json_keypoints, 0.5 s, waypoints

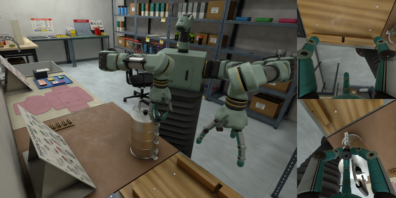R 462 -7 1091, 0 0 -100, 4 -100 0, 21, tips 0 -18 146, 16 9 146, -17 10 146. L 572 257 1109, 0 0 -100, 9 -100 0, 142, tips 0 81 147, 70 -40 146, -70 -41 146. Base. Camera 1106 162 1499, -85 -29 -43, -34 94 4
{"right": {"points": [461.3, -7.4, 1210.5, 461.0, 13.3, 1090.5, 462.8, -28.1, 1090.5], "thumb": [0.0, -18.3, 146.1], "index": [16.2, 9.1, 145.9], "middle": [-16.7, 9.7, 145.8]}, "left": {"points": [572.6, 257.3, 1229.3, 579.3, 176.2, 1109.5, 565.4, 337.7, 1109.2], "thumb": [0.0, 80.6, 147.2], "index": [69.8, -39.9, 146.4], "middle": [-70.1, -40.8, 146.3]}, "base": [0.0, 0.0, 0.000]}

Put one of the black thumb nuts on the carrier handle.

{"right": {"points": [461.1, -7.6, 1209.3, 474.1, -0.9, 1089.4, 449.7, -13.9, 1089.2], "thumb": [0.0, -8.1, 141.4], "index": [5.2, 1.1, 140.0], "middle": [-5.2, 1.2, 139.8]}, "left": {"points": [572.8, 257.9, 1229.3, 579.1, 177.1, 1109.4, 565.5, 338.2, 1109.1], "thumb": [0.0, 80.2, 147.2], "index": [69.9, -40.0, 146.3], "middle": [-69.7, -40.5, 146.8]}}
